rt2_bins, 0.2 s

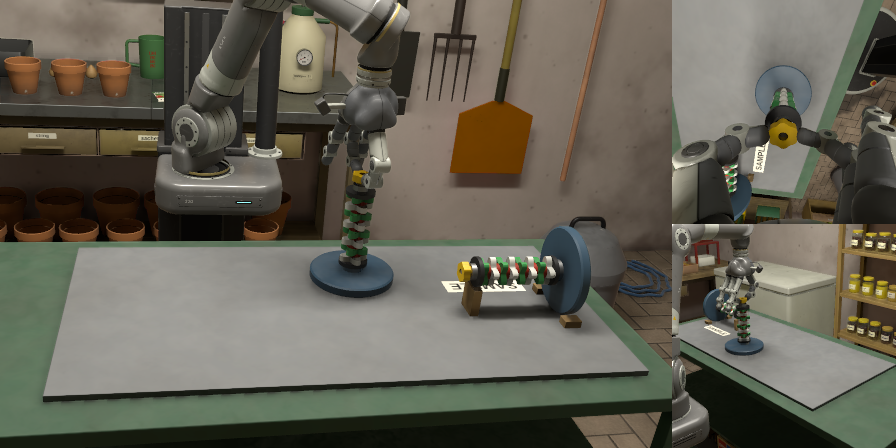R 544 276 217, 0 0 -100, -98 -17 0, 31, tips 0 -30 158, 30 108 170, 0 25 160, -30 99 175. Base. Camera 1807 -28 713, -89 19 -41, 16 98 9

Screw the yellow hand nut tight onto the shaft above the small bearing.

0 128 127 128 128 128 111 186 128 124 128 128 131 126 128 132 128 128 133 126 128 128 128
